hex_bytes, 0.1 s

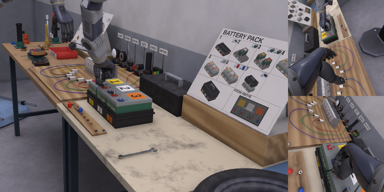R -156 431 1377, 0 100 0, 29 0 96, 0, tips 17 34 107, 18 56 109, 7 44 74, -10 40 66, -21 39 59. L -394 283 1646, -19 97 18, -69 -26 67, 85, tips 15 3 124, 21 -97 125, 4 -97 125, -12 -98 122, -27 -94 107. Base. Camera 534, 2 32 95, 100 -6 0

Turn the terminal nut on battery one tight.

8038028018057FC962FEC7FF8118028008008008017FF7EF80180E7E77FD7FF7F28008008008008008001CB800800800800800800800800800800800800800800800800800800
